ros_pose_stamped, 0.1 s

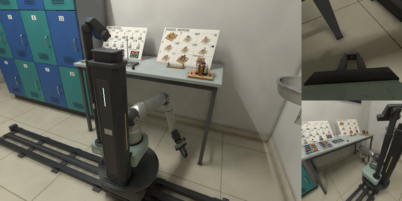R 420 -327 56, -26 -60 -75, -92 39 1, 27. Base. Camera -733 -447 1141, 83 33 -44, 38 -92 2
pose: {position: {x: 0.4196, y: -0.3270, z: 0.0561}, orientation: {x: 0.516, y: -0.782, z: 0.190, w: 0.294}}
gripper: {position: 0.0266}
base: {forward: 0.0000, left: 0.0000, turn_left: 0.000}

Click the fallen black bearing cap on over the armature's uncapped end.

pose: {position: {x: 0.3918, y: -0.3494, z: 0.0634}, orientation: {x: 0.502, y: -0.791, z: 0.185, w: 0.297}}
gripper: {position: 0.0001}
base: {forward: 0.0000, left: 0.0002, turn_left: 0.000}
